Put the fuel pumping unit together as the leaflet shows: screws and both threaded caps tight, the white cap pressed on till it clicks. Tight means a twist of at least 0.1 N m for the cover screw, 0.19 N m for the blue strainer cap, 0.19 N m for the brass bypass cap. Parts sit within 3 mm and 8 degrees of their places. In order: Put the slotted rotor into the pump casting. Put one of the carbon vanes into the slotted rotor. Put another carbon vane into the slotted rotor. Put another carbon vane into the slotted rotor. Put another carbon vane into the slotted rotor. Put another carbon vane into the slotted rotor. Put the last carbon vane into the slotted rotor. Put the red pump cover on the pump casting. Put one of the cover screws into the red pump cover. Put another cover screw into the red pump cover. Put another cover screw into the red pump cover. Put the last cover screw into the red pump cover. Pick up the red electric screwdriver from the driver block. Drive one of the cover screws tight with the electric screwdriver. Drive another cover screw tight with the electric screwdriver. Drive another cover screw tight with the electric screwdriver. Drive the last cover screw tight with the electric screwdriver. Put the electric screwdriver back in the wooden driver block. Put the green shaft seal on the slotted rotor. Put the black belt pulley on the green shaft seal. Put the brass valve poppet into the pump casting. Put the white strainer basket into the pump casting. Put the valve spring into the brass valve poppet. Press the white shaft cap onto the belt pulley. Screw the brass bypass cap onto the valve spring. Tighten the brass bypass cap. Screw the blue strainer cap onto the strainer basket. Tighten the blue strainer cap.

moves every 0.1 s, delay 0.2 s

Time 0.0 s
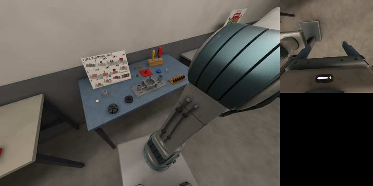C549 R611585328500600501596500529110e536521281

hold
R500497500
R500490500e500491500
R500482500e500482500
R500477500e500478500
R500475500e500479500
R500477500e500479500
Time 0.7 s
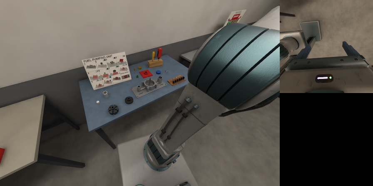C549 R611584328500600501596500529110e536521281

R500482500e500479500
R500489500e500481500
hold
hold
hold
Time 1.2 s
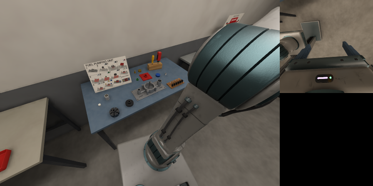C549 R611585328500600501596500529110e536521281

hold
R500499500
B502500497
B507500487
B514500470
R500500501 B522499454
